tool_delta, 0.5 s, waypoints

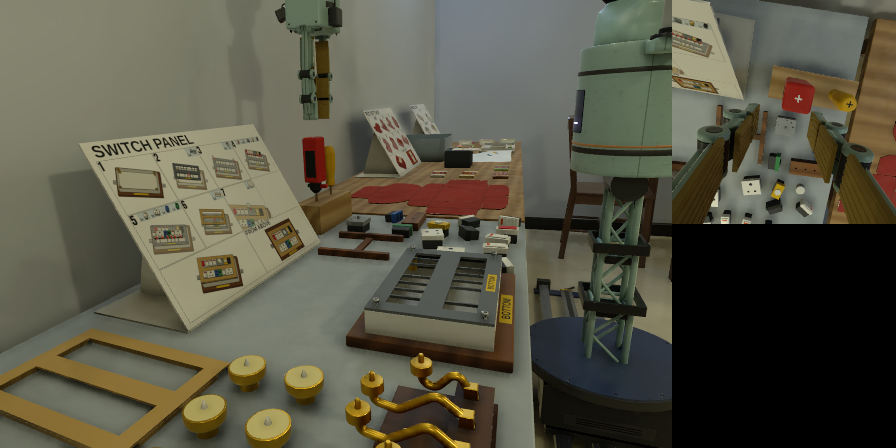R -44 12 1050, -2 100 0, 37 1 93, 60. Base. Camera 304, -1 26 96, 100 5 0

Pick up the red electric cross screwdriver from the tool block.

R522517529499498506500 B500500500
